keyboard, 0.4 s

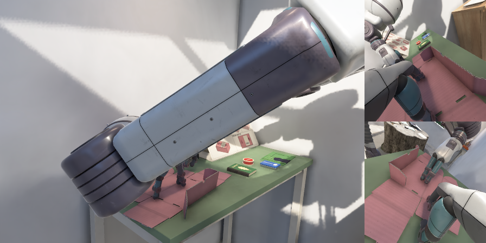R 36 452 1145, 11 98 14, -58 17 -80, 4, tips 24 27 134, 30 52 79, 8 50 80. L -35 446 950, 0 100 2, -64 2 -77, 117, tips 22 8 152, 30 -129 154, 6 -131 154. Base. Camera 1267, 1 21 98, 100 -3 0

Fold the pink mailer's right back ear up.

R> f19 x1 L> x3 thumb 0 -2 1
